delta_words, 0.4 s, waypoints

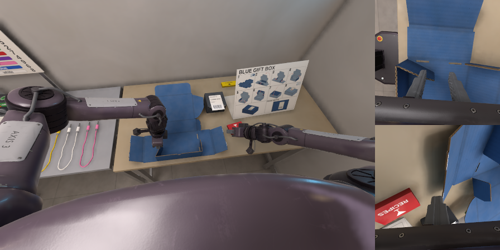R 231 709 363, -49 76 44, -87 -44 -20, 0. L -154 696 291, -14 99 -1, -10 -1 99, 40. Base. Camera 774, 0 87 50, 100 0 0

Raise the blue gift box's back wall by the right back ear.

R right 4 down 16 away 2 tipnear 2 cw 6 tipleft 6 L down 8 tipaway 1 tipright 1 close 1 B500501500
